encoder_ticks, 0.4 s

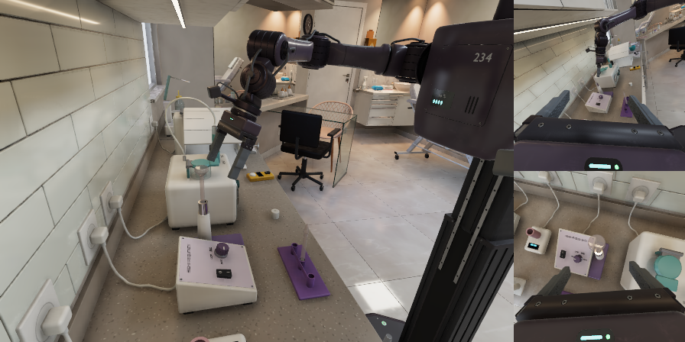R joints 94 25 -93 75 -67 -10 -60, 661 -76 247, 42 14 -90, 33 -94 0, 110. L joints 20 120 -58 110 44 59 -106, 422 354 395, 44 -88 -21, -84 -32 -43, 110. Torso joints 863. Camera 719 525 494, -21 -89 -40, -98 21 4
3122,2331,992,2903,1280,1939,1364,110,2280,3413,1383,3300,2548,2716,838,110,863

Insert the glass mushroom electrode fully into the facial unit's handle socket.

3149,2420,1009,3071,1232,1930,1443,110,2279,3410,1385,3296,2547,2717,838,110,863
